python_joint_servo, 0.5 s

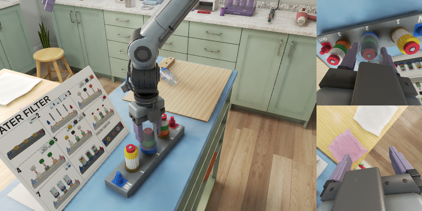R joints -8 2 12 128 23 -92 -17, 429 -382 353, 46 -14 -88, -29 -96 0, 94. L joints 70 33 -127 71 -41 -2 -145, 461 303 101, -1 0 -100, 99 -12 -1, 55. Torso joints 758. Base. Camera 839 780 638, -54 -61 -58, -74 67 -1
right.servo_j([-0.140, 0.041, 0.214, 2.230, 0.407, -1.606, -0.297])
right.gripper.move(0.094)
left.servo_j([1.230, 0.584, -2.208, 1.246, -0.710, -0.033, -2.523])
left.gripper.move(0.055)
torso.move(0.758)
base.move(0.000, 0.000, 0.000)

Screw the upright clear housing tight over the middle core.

left.servo_j([1.229, 0.589, -2.210, 1.252, -0.697, -0.037, -2.531])
left.gripper.move(0.070)
